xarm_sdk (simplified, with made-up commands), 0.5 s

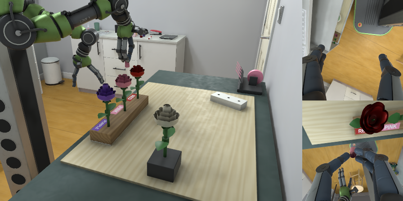R 369 45 1045, 1 1 -100, -38 -93 -1, 11, tips 0 -15 145, 12 13 146, -12 13 146. L 141 221 868, 15 0 -99, -99 0 -15, 126, tips 0 75 145, 12 -74 147, -12 -74 147. Base. Camera 481 -947 1308, -1 91 -42, 100 1 0
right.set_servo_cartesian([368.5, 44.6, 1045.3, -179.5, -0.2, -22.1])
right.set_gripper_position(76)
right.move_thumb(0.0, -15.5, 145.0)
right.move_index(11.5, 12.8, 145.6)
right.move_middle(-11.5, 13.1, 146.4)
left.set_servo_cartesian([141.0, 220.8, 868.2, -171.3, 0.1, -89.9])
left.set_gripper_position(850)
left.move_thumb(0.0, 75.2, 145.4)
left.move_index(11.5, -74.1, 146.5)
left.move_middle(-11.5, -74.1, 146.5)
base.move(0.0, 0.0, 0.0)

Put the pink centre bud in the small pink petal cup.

right.set_servo_cartesian([358.3, -89.3, 1090.0, -180.2, 0.0, -20.0])
right.set_gripper_position(0)
right.move_thumb(0.0, -13.2, 144.3)
right.move_index(11.5, 11.2, 145.0)
right.move_middle(-11.5, 11.0, 145.6)
left.set_servo_cartesian([140.9, 220.8, 868.2, -171.3, 0.2, -89.9])
base.move(0.0, -0.1, 0.0)
